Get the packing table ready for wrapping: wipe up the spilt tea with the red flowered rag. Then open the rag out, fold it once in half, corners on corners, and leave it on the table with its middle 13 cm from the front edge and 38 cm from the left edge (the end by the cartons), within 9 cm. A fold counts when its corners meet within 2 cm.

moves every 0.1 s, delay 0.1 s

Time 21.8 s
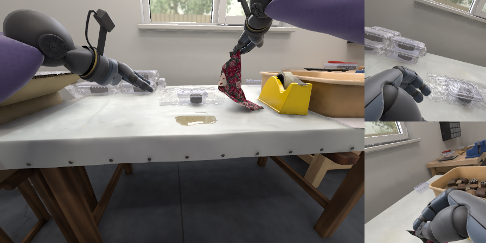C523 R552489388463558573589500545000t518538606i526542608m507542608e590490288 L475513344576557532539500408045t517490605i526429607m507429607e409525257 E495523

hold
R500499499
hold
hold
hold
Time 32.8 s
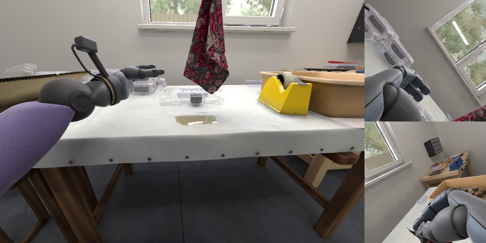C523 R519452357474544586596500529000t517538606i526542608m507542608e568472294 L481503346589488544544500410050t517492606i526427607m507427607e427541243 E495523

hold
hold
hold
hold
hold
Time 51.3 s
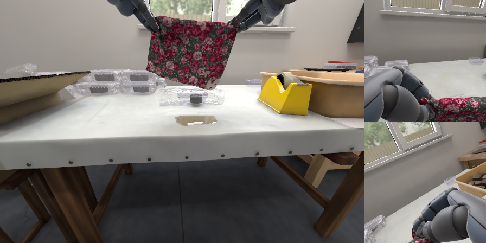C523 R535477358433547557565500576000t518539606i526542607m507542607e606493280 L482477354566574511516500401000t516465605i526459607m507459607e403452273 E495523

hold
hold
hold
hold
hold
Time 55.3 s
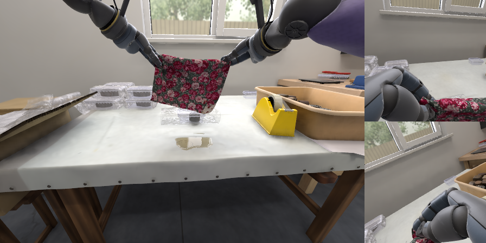C523 R533500361433547558565500576000t518539606i526542607m507542607e603503273 L481499357566574511516500401000t516465605i526459607m507459607e406463272 E495523

hold
E499503
E497513
E495520
E496518
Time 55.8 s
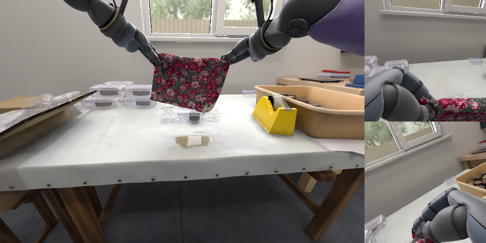C524 R533499361433547558565500576000t518539606i526542607m507542607e603503273 L480499357566574511516500401000t516465605i526459607m507459607e405463272 E495525

hold
hold
hold
hold
hold
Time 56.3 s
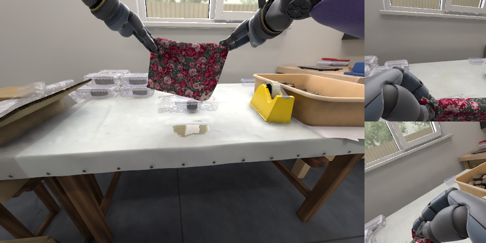C528 R531498362432547557564500577000t518539606i526542607m507542607e602501275 L478497357566574512518500402000t516465605i526459607m507459607e405462270 E494527

hold
hold
hold
hold
R500500499500499500500 L500501499499500502500
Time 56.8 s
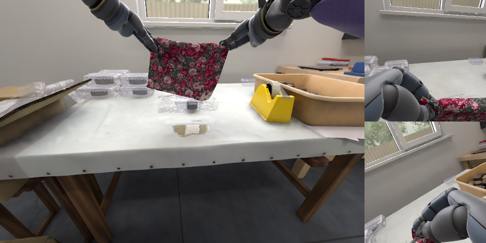C528 R531498362432547556564500577000t518539606i526542607m507542607e602501275 L478497357566574512518500402000t516465605i526459607m507459607e405462270 E494527

R500502500500498500500 L499504500499500504500
R500505502501498501500 L500508502499501506500
R499507503501497501500 L500511503499501509500
R499509503501496502500 L500513503499501511500
R499510504502496502500 L500513504499501511500
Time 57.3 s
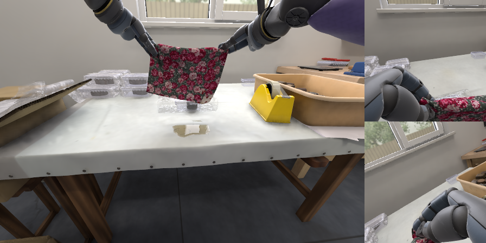C528 R531501363429546554561500579000t518539606i526542607m507542607e603503274 L478502358557581510517500401000t516465605i526459607m507459607e409462272 E494527

R499510504502497502500 L500514504498501511500
R499509504501497501500 L500515504498501511500
R499509503501496501500 L500514503498501511500
R499508503501496502500 L499512503498501510500
R500505502 L499509502499501507500
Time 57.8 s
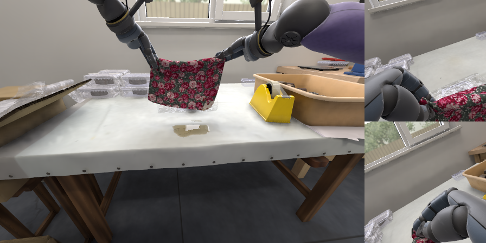C528 R530507366424542550555500583000t518539606i526542607m507542607e603506272 L477511361540592505514500401000t516465605i526458607m507458607e418463275 E494527

R499503501501499501500 L500506501500501505500
R499501500501499500500
L500499498
hold
hold
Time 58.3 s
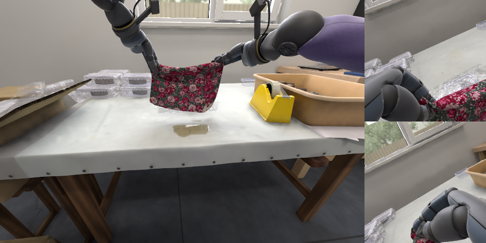C528 R530509366423541549553500585000t518539606i526542607m507542607e603506272 L477513362534594504513500401000t516465605i526459607m507459607e420464276 E494527

hold
hold
hold
hold
hold
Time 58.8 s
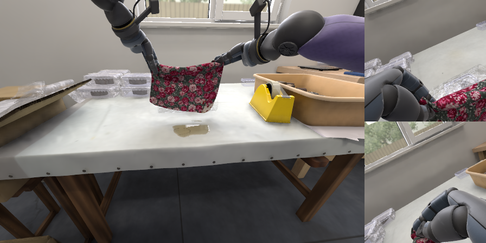C528 R530509367423541549553500584000t518539606i526542607m507542607e603506272 L477513362534594505513500401000t516465605i526459607m507459607e420464276 E494527

R499499498 L500502499
R499500498 L500506499
R499503498 L501513499
R498504498 L501518499
R498506495 L501521497
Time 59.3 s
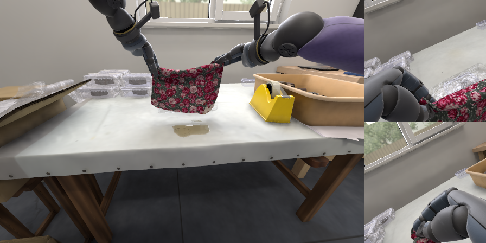C528 R530510366423541549553500584000t518539606i526542607m507542607e602507272 L478518362534594504513500401000t516465605i526459607m507459607e421467276 E494527

R499507492 L501520494e503508501
R501509486 L501518490
R502510481e507506490 L502514486
R502512478e509507489 L501514483
R502513478 L501512483
